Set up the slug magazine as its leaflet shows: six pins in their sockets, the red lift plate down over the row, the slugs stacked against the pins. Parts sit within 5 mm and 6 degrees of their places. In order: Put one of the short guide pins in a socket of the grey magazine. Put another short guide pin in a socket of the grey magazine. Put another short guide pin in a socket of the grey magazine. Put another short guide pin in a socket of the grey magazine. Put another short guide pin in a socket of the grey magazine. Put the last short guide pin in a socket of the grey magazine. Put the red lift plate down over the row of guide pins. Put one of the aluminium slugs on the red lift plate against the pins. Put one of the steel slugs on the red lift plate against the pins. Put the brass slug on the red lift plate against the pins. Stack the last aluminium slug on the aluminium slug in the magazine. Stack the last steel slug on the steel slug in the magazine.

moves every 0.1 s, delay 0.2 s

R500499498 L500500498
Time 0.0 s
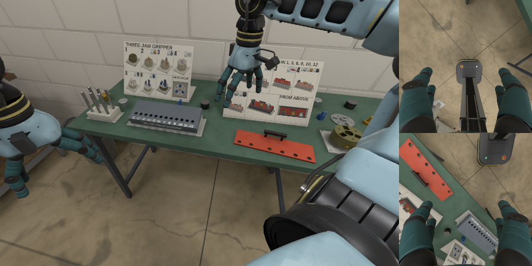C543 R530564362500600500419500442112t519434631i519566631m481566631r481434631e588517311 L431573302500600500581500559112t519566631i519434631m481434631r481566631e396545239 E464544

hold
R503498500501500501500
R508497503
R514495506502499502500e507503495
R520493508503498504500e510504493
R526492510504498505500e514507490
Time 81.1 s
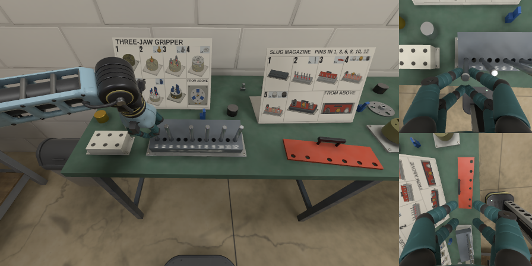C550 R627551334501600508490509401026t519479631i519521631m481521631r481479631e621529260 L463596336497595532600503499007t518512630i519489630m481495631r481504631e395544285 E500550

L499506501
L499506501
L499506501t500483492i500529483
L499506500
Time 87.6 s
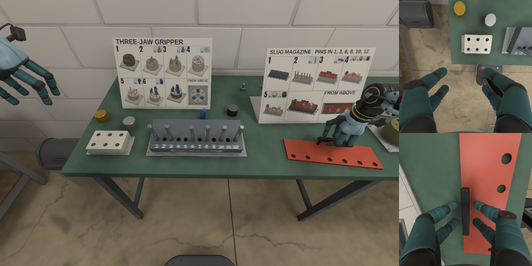C550 R628626350501600509486509401026t519479631i519521631m481521631r481479631e619548272 L399565337500600501600500500063t518540631i519460631m481460631r481540631e383539267 E500550

Rt500505500i500495500m500495500r500505500
hold
Rt500505500m500495500r500505500
Rt500505500i500495500m500495500r500505500
Rt500505500i500495500m500495500r500505500
Rt500505500i500495500m500495500r500505500
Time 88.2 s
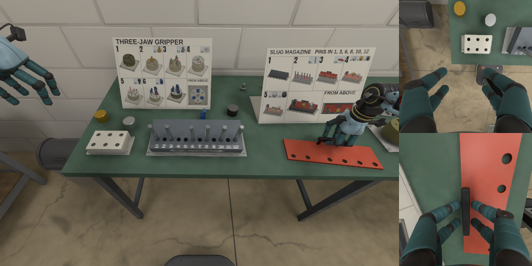C550 R628626350501600509486509401017t519483631i519517631m481517631r481483631e619548272 L399565337500600501600500500063t518540631i519460631m481460631r481540631e383539267 E500550

Rt500501500i500501500m500501500r500505500
Rt500507497i500490496m500490496r500509496
Rt500519490i500471484m500471484r500527484
Rt500529481i500457468m500457468r500540469
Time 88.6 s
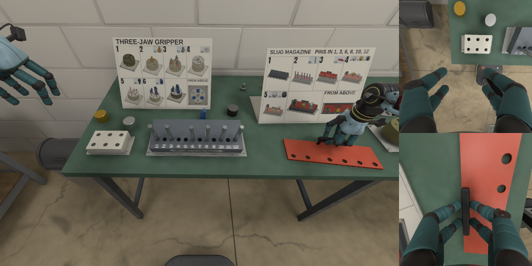C550 R628626350501600509486509401012t519487632i519515631m481515632r481487632e619548272 L399565337500600501600500500063t518540631i519460631m481460631r481540631e383539267 E500550

R499492499t500531479i500455463m500455463r500543464
R500478499r500542464
R499463499
R497450498r500541465
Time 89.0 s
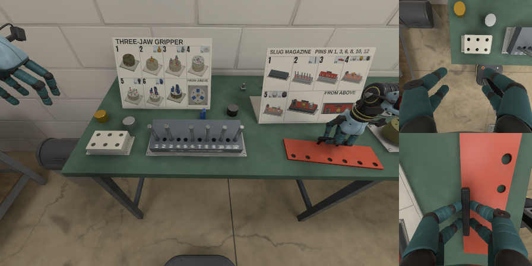C550 R628625350501600509486509401007t519489630i519512631m481513631r481490630e619548272 L399565337500600501600500500063t518540631i519460631m481460631r481540631e382539267 E500550

R487443494t500528482i500455461m500454461r500540467
R472444490501499500500
R457450487t500526484m500453460r500538469
R448457484
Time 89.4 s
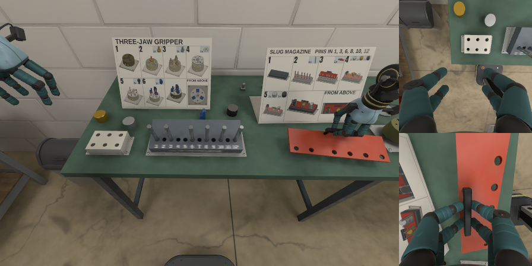C550 R626610349501600510486510401007t519491628i519514632m481514632r481492629e621544268 L399565336500600500600500500063t518540631i519460631m481460631r481540631e382539267 E500550

R443460483500498500500
R440462482500498500500i500454459m500453459
R440463482500498500500
R440464482500498501500
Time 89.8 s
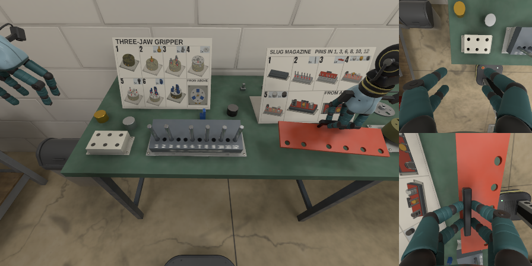C550 R609596345502599512488512401007t519491628i519514632m481514632r481492629e623541263 L399565337500600500600500500063t518540631i519460631m481460631r481540631e382539267 E500550

R440464482500498501500
R440463482
R440464482500498500500e488479514
R439465484501498500500e484476518
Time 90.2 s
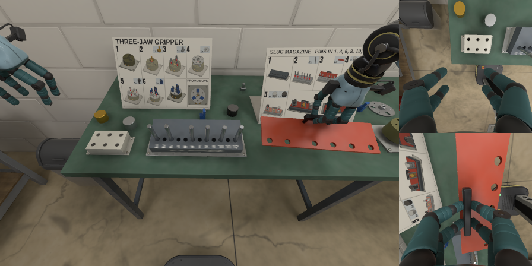C550 R589585340502599513490513401007t519491628i519514632m481514632r481492629e622538263 L399565337500600500600500500063t518540631i519460631m481460631r481540631e382539267 E500550

R437469487e480475522
R434473492501498501500e474474527
R433480498e467475532
R432486505501498501500e461477535
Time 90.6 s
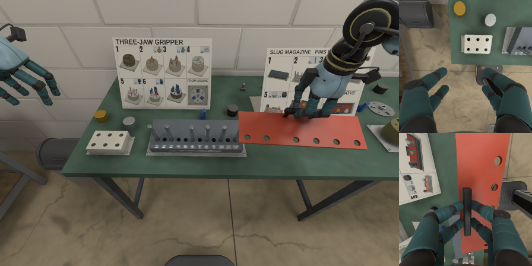C550 R568574335502599515492515401007t519491628i519514632m481514632r481492629e618531269 L399565337500600501600500500063t518540631i519460631m481460631r481540631e383539267 E500550

R431491510t500525485m500453458r500538470e456480537
R431494513501498500500e451483537
R431496514501498501500i500453457e447486535
R432497515502498501500e445490532
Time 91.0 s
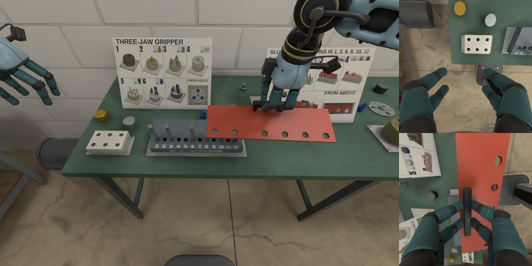C550 R545570337502599516494516401007t519491628i519514632m481514632r481491629e606523279 L399565337500600501600500500063t518540631i519460631m481460631r481540631e383539267 E500550

R432498515502498501500e442494529
R432497516502498501500e439497525
R433500516502498501500e437501522
R435501516502498501500e437505518
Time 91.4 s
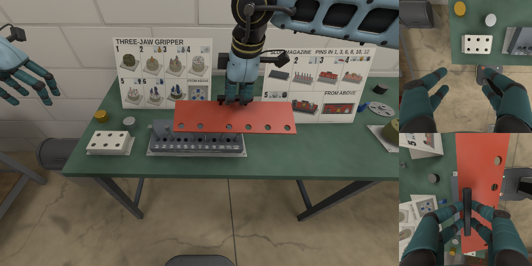C550 R522570343501598517496517402007t519491628i519514632m481514632r481491629e588519290 L399565336500600501600500500063t518540631i519460631m481460631r481540631e383539267 E500550

R447508514502498501500t500525486m500453457r500538472e447509514
R465516512e463512510
R483520508e480512507
R495515505e490509505
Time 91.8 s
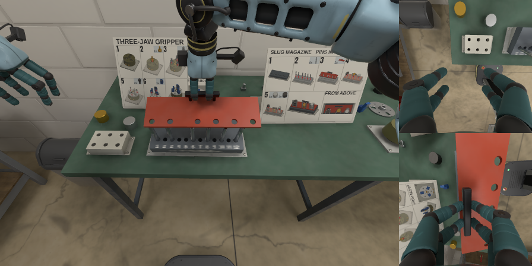C550 R502572349501598519498519402007t519491629i519514631m481514632r481491629e568520297 L399565336500600501600500500063t518540631i519460631m481460631r481540631e383539266 E500550

R500508502e495506503
R501502499e497503502
Re497501501
R500498498
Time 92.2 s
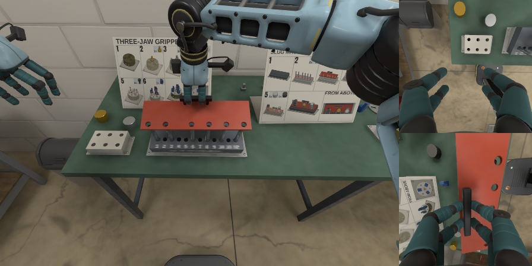C550 R499578351500598520498520402007t519491629i519514631m481514632r481491629e563523298 L399565336500600501600500500063t518540631i519460631m481460631r481540631e383539266 E500550

hold
hold
Ri500453456m500453456
hold
R502497497
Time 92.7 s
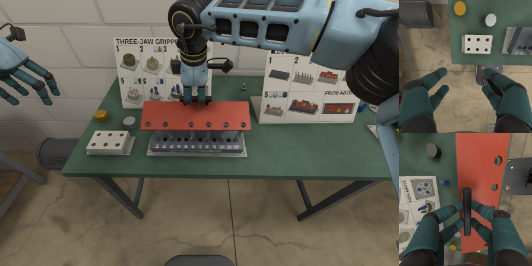C550 R499578352500598520498520402007t519491629i519514631m481514632r481491629e563523299 L399565336500600501600500500063t518540631i519460631m481460631r481540631e383539267 E500550

R503497497499500500500
Rt500524487i500453455m500453455r500538472
hold
hold
hold
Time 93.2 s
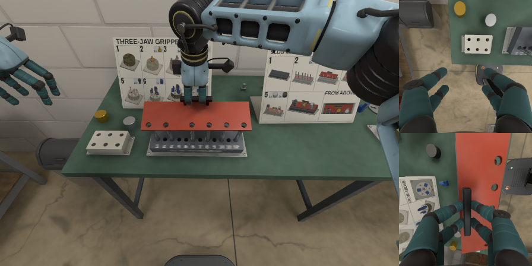C550 R499578351500598519499519402007t519491629i519514631m481514631r481491629e564523299 L399565336500600501600500500063t518540631i519460631m481460631r481540631e383539267 E500550

hold
R501499499498500500500
R501500500497500500500
R501501501497500500500
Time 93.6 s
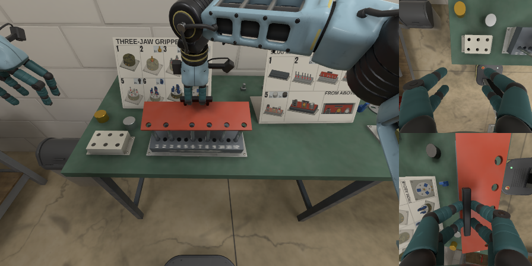C550 R499578351500598519498519402007t519490629i519513631m481514631r481491629e564523299 L399565336500600501600500500063t518540631i519460631m481460631r481540631e383539267 E500550

R502501501497501500500 L501499498
R502501501497501500500
R502501501497501500500
R501501501497500500500
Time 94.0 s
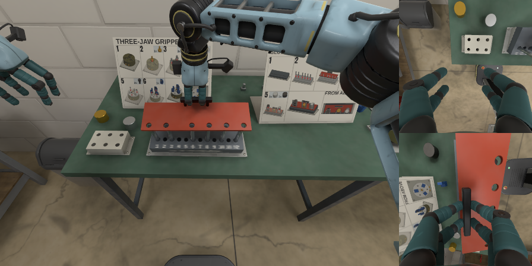C550 R499579352501599516498516401007t519490629i519513631m481514631r481491629e562524299 L399565336500600501600500500063t518540631i519460631m481460631r481540631e383539266 E500550

R501502501
R501503500
R501503500
R501503500
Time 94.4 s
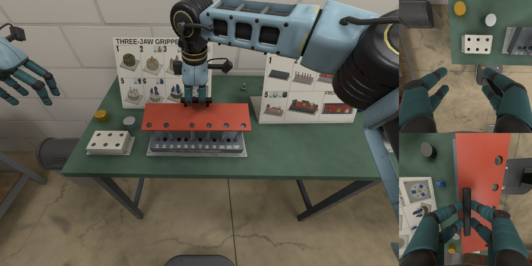C550 R499581353501599513498513401007t519490629i519513631m481514631r481491629e561526300 L399565336500600501600500500063t518540631i519460631m481460631r481540631e383539266 E500550

R502503500
R502503500
R501502499
Rt500524487i500454454m500453454r500538472
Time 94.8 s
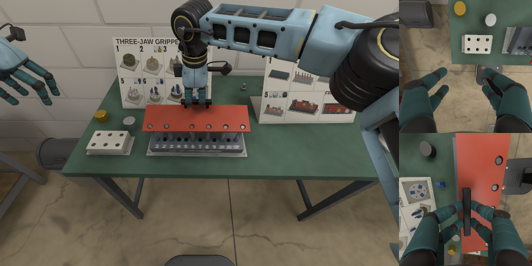C550 R499583354501599513498513401007t519490629i519513631m481514631r481491629e561527300 L399565336500600501600500500063t518540631i519460631m481460631r481540631e383539266 E500550

R501498498
hold
hold
R502507500
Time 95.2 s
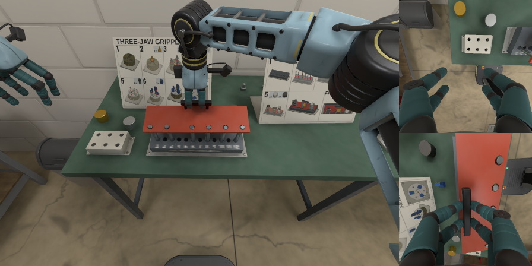C550 R499584354501599513498513401007t519490629i519513631m481513631r481491629e560527300 L399565336500600501600500500063t518540631i519460631m481460631r481540631e383539266 E500550

R502518503499500501500
R502528506
R501532508
R501534508
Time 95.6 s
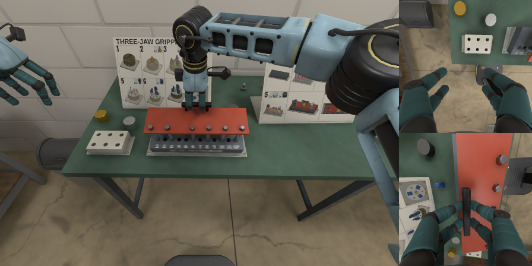C550 R499588355500599513498513401007t519490629i519513631m481513631r481490630e560529301 L399565336500600501600500500063t518540631i519460631m481460631r481540631e383539267 E500550

R501533508500501500500
R502530506
R502526505
R502519504
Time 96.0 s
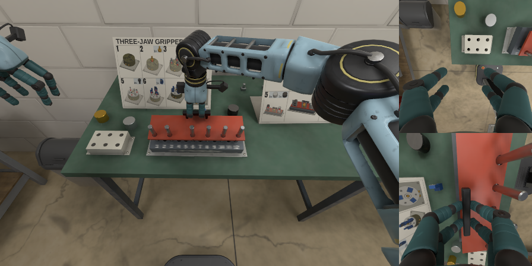C550 R499600359500599512497512401007t519490630i519513631m481513631r481490630e558535303 L399565336500600501600500500063t518540631i519460631m481460631r481540631e383539266 E500550

R501513502
hold
hold
hold
